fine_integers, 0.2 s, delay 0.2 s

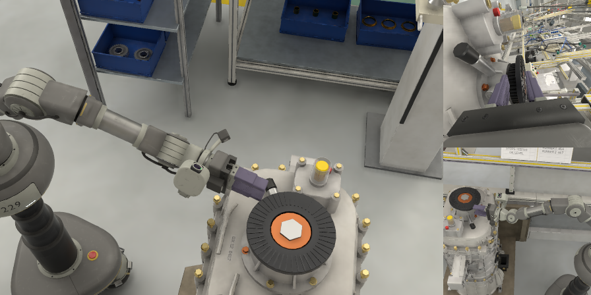R 692 508 1344, 84 53 -10, 8 6 99, 36. Camera 1128 120 2308, -49 32 -81, 55 84 0
69184,50768,134389,9371,17055,15351,3559

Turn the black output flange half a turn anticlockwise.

71687,52740,134085,8795,16150,16165,3559
